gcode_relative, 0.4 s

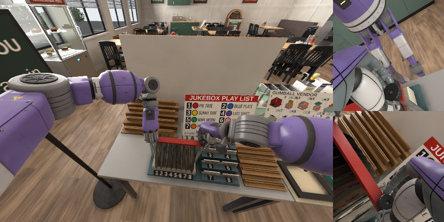R 425 -123 215, 0 0 -100, 88 48 0, 27, tips 15 26 125, 21 69 126, 4 67 127, -13 64 122. L 428 115 215, 0 0 -100, 98 21 0, 29, tips 15 -23 124, 21 -68 125, 4 -67 125, -12 -66 122. Base. Head 6 42. Camera 143 9 638, 73 8 -67, 11 -99 0

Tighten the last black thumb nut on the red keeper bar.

T1 G91 G1 X0.0 Y0.0 Z0.0 A0.0 B0.0 C0.0 S9.7
T1 M100 (thumb) 3.0 20.9 -8.7
T1 M100 (index) -0.9 -16.9 -4.9
T1 M100 (middle) -0.2 -3.4 -3.3
T2 G91 G1 X0.0 Y0.0 Z0.0 A0.0 B0.0 C0.0 S26.8
T2 M100 (thumb) -0.1 -1.9 0.0
T2 M100 (index) 0.2 -1.4 0.3
T2 M100 (middle) -1.0 0.6 0.2
T2 M100 (ring) 0.0 3.4 0.1
